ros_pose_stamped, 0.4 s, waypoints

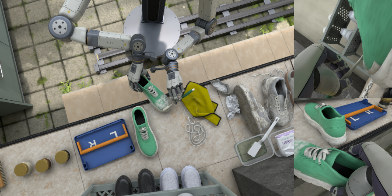R 545 -30 41, 28 42 -86, 83 -55 0, 57, tips 16 12 124, 21 85 126, 4 85 125, -13 82 121, -27 83 109. L 624 137 70, 82 43 -38, -51 24 -83, 6, tips 18 -34 125, 24 -57 126, 6 -52 123, -10 -43 56, -22 -42 51. Base. Camera 752 -11 1066, -13 0 -99, -5 100 0
right_pose: {position: {x: 0.5447, y: -0.0295, z: 0.0410}, orientation: {x: -0.851, y: -0.456, z: -0.229, w: 0.123}}
right_gripper: {position: 0.0573}
right_thumb: {thumb_x: 0.0159, thumb_y: 0.0125, thumb_z: 0.1244}
right_index: {index_x: 0.0205, index_y: 0.0851, index_z: 0.1256}
right_middle: {middle_x: 0.0041, middle_y: 0.0846, middle_z: 0.1254}
right_ring: {ring_x: -0.0127, ring_y: 0.0824, ring_z: 0.1206}
right_little: {little_x: -0.0270, little_y: 0.0826, little_z: 0.1091}
left_pose: {position: {x: 0.6240, y: 0.1371, z: 0.0698}, orientation: {x: -0.591, y: 0.584, z: -0.171, w: 0.529}}
left_gripper: {position: 0.0058}
left_thumb: {thumb_x: 0.0177, thumb_y: -0.0338, thumb_z: 0.1245}
left_index: {index_x: 0.0240, index_y: -0.0569, index_z: 0.1260}
left_middle: {middle_x: 0.0062, middle_y: -0.0522, middle_z: 0.1228}
left_ring: {ring_x: -0.0099, ring_y: -0.0430, ring_z: 0.0562}
left_little: {little_x: -0.0220, little_y: -0.0421, little_z: 0.0509}
base: {forward: 0.0000, left: 0.0000, turn_left: 0.000}

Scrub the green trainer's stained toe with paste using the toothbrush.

right_pose: {position: {x: 0.5448, y: -0.0291, z: 0.0406}, orientation: {x: -0.850, y: -0.459, z: -0.228, w: 0.123}}
right_gripper: {position: 0.0424}
right_thumb: {thumb_x: 0.0150, thumb_y: 0.0405, thumb_z: 0.1194}
right_index: {index_x: 0.0209, index_y: 0.0707, index_z: 0.1248}
right_middle: {middle_x: 0.0047, middle_y: 0.0765, middle_z: 0.1244}
right_ring: {ring_x: -0.0124, ring_y: 0.0778, ring_z: 0.1198}
right_little: {little_x: -0.0271, little_y: 0.0825, little_z: 0.1091}
left_pose: {position: {x: 0.6143, y: 0.1474, z: 0.0634}, orientation: {x: -0.605, y: 0.565, z: -0.207, w: 0.521}}
left_gripper: {position: 0.0000}
left_thumb: {thumb_x: 0.0150, thumb_y: -0.0457, thumb_z: 0.1211}
left_index: {index_x: 0.0224, index_y: -0.0485, index_z: 0.1232}
left_middle: {middle_x: 0.0060, middle_y: -0.0498, middle_z: 0.1215}
left_ring: {ring_x: -0.0101, ring_y: -0.0431, ring_z: 0.0562}
left_little: {little_x: -0.0217, little_y: -0.0422, little_z: 0.0509}
